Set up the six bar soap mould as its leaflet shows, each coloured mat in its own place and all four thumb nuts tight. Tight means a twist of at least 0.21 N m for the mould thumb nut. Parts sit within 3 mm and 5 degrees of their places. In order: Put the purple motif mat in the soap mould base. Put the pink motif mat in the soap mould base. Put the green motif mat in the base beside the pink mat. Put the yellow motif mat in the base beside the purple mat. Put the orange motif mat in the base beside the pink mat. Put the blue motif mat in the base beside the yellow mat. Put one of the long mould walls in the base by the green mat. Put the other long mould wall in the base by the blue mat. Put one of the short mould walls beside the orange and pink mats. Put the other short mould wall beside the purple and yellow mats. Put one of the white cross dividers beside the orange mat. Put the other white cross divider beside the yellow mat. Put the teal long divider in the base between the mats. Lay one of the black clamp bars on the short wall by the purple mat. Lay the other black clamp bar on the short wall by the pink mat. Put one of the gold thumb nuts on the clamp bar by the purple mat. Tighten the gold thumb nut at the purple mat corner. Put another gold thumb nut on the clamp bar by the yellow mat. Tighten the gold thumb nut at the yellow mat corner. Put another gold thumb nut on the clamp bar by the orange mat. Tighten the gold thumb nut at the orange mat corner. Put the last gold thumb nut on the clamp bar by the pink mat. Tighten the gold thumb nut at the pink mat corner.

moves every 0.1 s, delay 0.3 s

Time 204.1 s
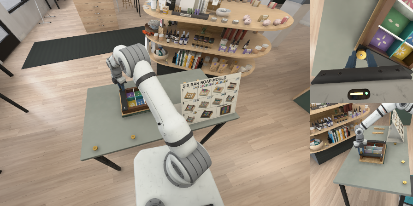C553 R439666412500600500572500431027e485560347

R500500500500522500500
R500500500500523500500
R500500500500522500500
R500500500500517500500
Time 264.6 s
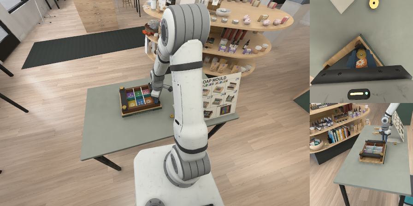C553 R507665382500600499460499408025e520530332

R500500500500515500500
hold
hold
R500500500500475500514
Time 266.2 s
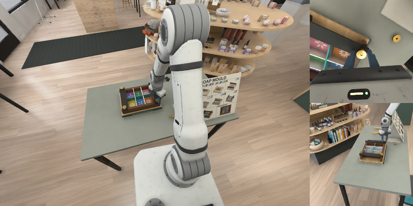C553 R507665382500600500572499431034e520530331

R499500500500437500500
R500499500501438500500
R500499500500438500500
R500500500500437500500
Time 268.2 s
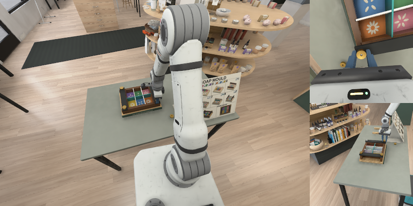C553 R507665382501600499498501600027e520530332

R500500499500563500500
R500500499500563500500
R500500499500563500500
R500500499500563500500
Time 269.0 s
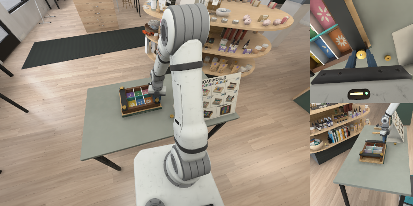C553 R507665382500600499598500480027e520530332

R500500499500563500500
R500500499500563500500
R500500499500563500500
R500500499500563500500
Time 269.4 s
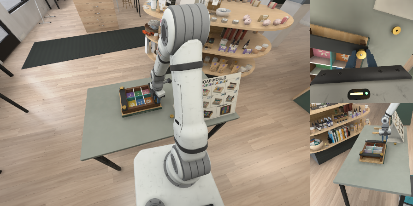C553 R507665382500600499546499411027e520530332

R500500500500563500500
R500500500500563500500
R500500500500559500500
R500500500500538500500
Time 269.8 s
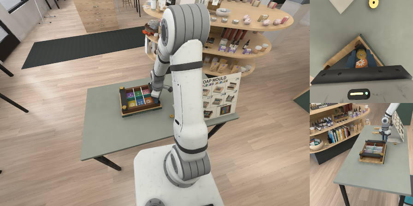C553 R507665382500600499469499405027e520530332

hold
hold
hold
R500500500500475500514
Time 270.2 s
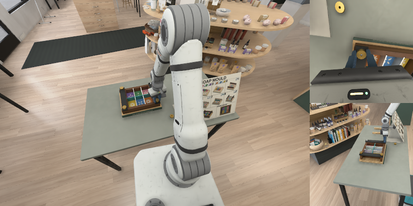C553 R507666382500600500412500452027e520530332

R500500500500451500507
R500500500500438500500
R500500500500437500500
R500499500500437500500
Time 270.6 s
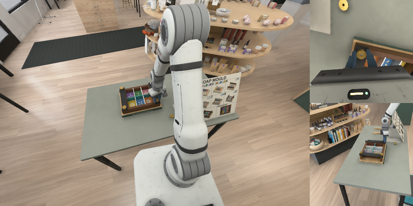C553 R507666382500600500424500435028e520530332

R500499500500437500500
R500500500500437500500
R500500500500437500500
R500500500500437500500
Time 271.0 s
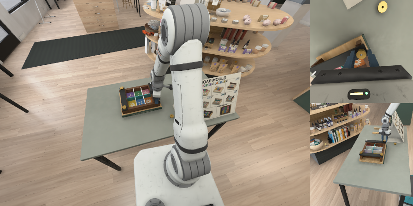C553 R507665382500600499502499400034e520530332

R500500500500438500500
R500500499500438500500
R500500500500437500500
R500499500500437500500
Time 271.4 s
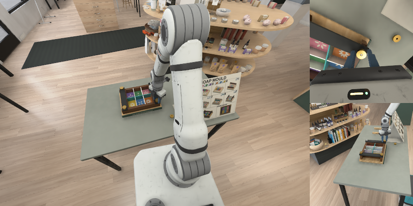C553 R507666382500600499572500431034e520530332

R500500500500437500500
R500500500500437500500
R500500500500437500500
R500499500500437500500
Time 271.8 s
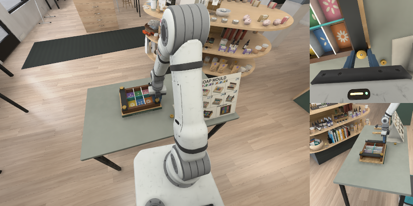C553 R507665382500600499597500524034e520530332

R500500500501437500500
R500500500501437500500
R500500499500437500500
R500499499500438500500
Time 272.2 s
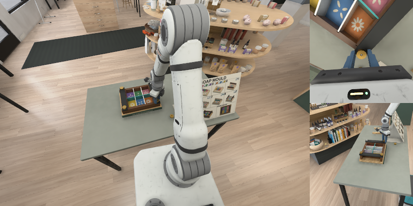C553 R507665382500600499542501591034e520530332

R500500500500438500500
R501500500500437500500
R500500500500445500486
R500499500500487500500
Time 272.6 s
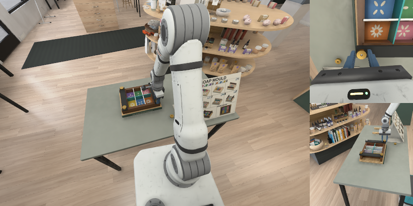C553 R507665382500600499456501590034e520530332

R500500500500532500500
R500500500500557500500
R500500500500563500500
R501500500500564500492
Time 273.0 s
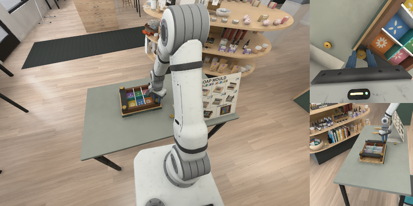C553 R507666382500600499421501562027e520530332

R501500500500563500500
R501500500500563500500
R501500499500563499500
R501500499500563499500
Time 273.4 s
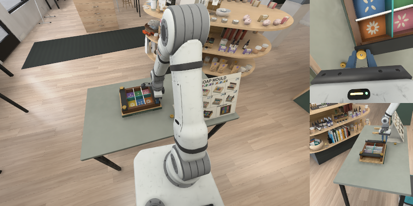C553 R507666382500600499498501600026e520530332

R501500499500563500500
R500500499500563500500
R500500499500563500500
R500500499500562500500
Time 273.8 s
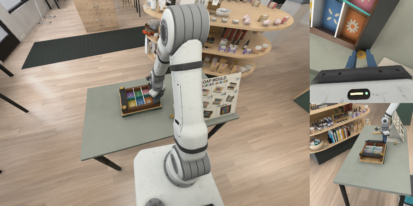C553 R507666382500600500577500564026e520530332

R500500499500562500500
R500500499500563501500
R500500499500563501500
R500500499500563501500
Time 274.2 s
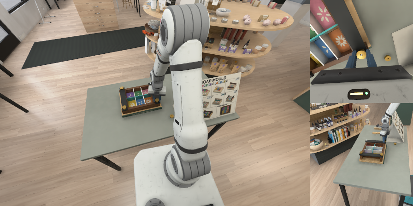C553 R507666382501600500598499481026e520530332

R500500499500563500500
R500500499500563500500
R500500499500563500504
R500500499500563500500
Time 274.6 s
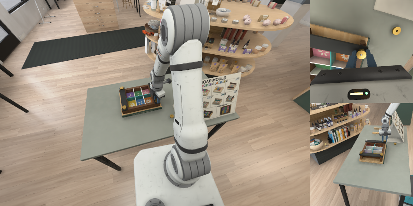C553 R507666382500600500556500417026e520530332

R500500500500563500500
R500500500500563500500
R500500500500559500500
R500500500500538500500
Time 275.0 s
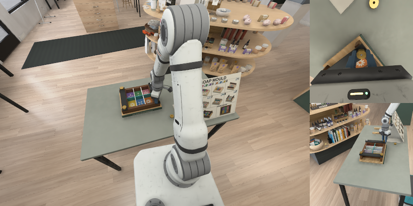C553 R507666382500600499459500409026e520530332

R500500500500515500500
hold
hold
R500500500500477500514
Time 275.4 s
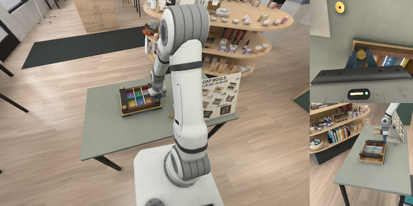C553 R507666382500600499411500454026e520530332

R500500500500454500508
R500500500500442500500
R500500500500441500500
R500500500500441500500
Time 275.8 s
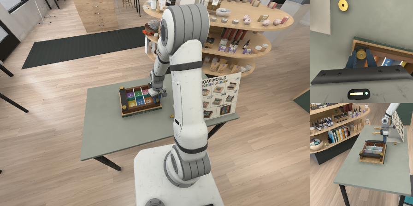C553 R507666382501600499422500437031e520530332

R500500499500442500500
R500499499500442500500
R500499500500441500500
R500500500499441500500
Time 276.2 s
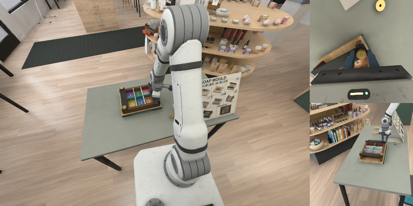C553 R507666382501600500485500401034e520530332

R500500500499442500500
R500500500500442500500
R500500500500441500500
R500500500500441500500
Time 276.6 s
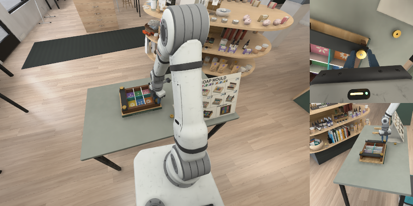C553 R507666382500600499571499429034e520530332

R500500500500441500500
R501499500500442500500
R501499500500442500500
R500500500500442500500
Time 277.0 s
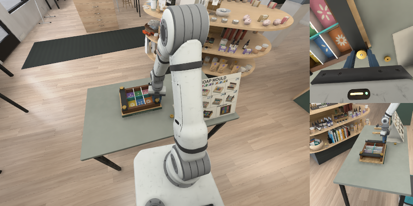C553 R507666382500600499600500505034e520530332

R499500500500441500500
R500500499500441500500
R500500500500441500500
R500500500500442500500
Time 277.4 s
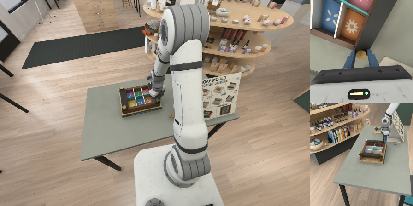C553 R507666382500600499564500577034e520530332

R500500500500442500500
R500500500500441500500
R500499500500441500500
R500499500500441500500
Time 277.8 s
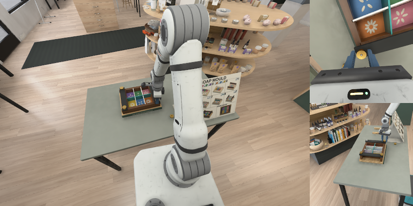C553 R507666382500600499485501599034e520530332

R500500500501442500500
R500500500501442500500
R500500500500449500482
R500500500500489500500
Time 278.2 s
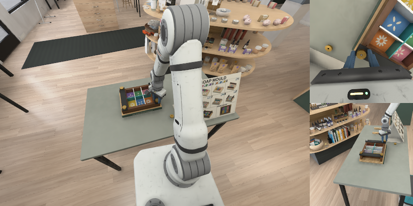C553 R507666382500600499417501555034e520530332

R500500500500532500500
R500500499500556500500
R500500499500562500500
R500500499500562500500
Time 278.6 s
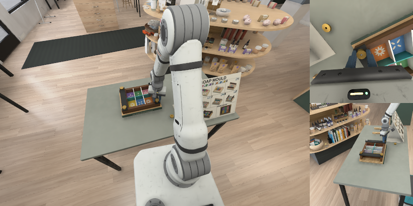C553 R507666382500600500401500511027e520530332

R500500499500562500500
R500500499500562500500
R500500499500561500500
R500500500500561500500
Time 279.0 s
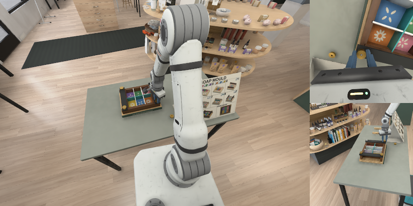C553 R507666382500600499441501581025e520530332

R500500500500561500500
R500500500500562500500
R500500500500562500500
R500500500500561500500
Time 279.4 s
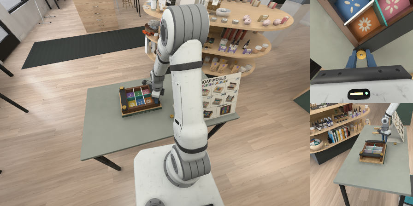C553 R507666382500600499534501594025e520530332

R500500500500561500500
R500500500500562500500
R500500500500562500500
R500500500500561500500
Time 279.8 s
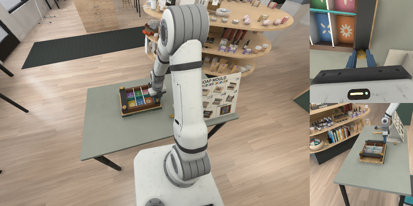C553 R507666382500600499594500534025e520530332

R500500500500557500500
R500500500500537500500
R500500500500515500500
hold
